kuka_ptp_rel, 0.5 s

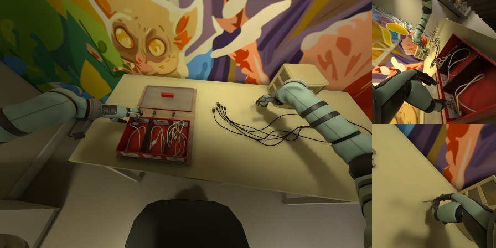R joints 48 57 -31 83 71 -81 60, 613 -366 29, -13 2 -99, 97 -19 -14, 0, tips 27 65 79, 24 92 102, 5 34 54. L joints 37 86 -32 124 106 -44 -29, 468 234 128, 33 -5 -94, -24 96 -13, 47, tips 17 -20 105, 18 -73 106, 3 -86 105. Torso joints 171. Base. Head 2 44. Camera 187 2 532, 55 2 -84, 3 -100 -1

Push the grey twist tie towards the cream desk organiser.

R: PTP_REL {A1 6.81, A2 -9.83, A3 -2.76, A4 -3.83, A5 -3.89, A6 -25.64, A7 48.11}
L: GRIP(46.5)
